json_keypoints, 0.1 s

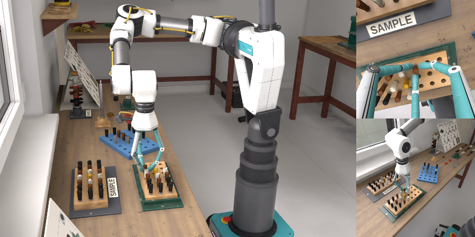R 454 62 51, 0 0 -100, -75 -66 0, 15, tips 0 -13 198, 12 7 199, -13 7 199. Base. Camera 690 1234 700, -26 -89 -37, -96 27 2
{"arm": {"points": [453.8, 61.8, 171.5, 467.3, 72.9, 51.5, 441.2, 50.2, 51.4], "thumb": [0.0, -12.8, 198.2], "index": [12.2, 6.8, 199.0], "middle": [-12.6, 6.8, 199.3]}, "base": [0.0, 0.0, 0.000]}

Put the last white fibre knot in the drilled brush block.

{"arm": {"points": [453.7, 61.9, 171.7, 469.1, 74.7, 51.7, 439.3, 48.7, 51.6], "thumb": [0.0, -16.2, 199.2], "index": [14.5, 8.0, 199.1], "middle": [-14.0, 8.4, 199.3]}, "base": [0.1, 0.0, 0.000]}
